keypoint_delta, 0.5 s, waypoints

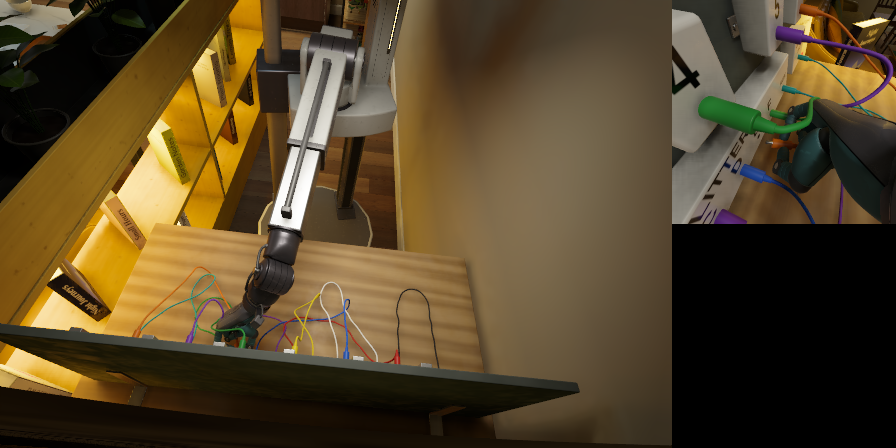R -155 850 221, 14 84 -52, -97 21 9, 0, tips 16 36 105, 24 56 104, 7 33 70, -8 29 64, -17 31 56. Base. Camera 899, 8 81 58, 100 -9 0

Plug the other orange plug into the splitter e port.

R500499483504499498495501500t502511493i496490494m500500499r500501499l501500500 B500500500
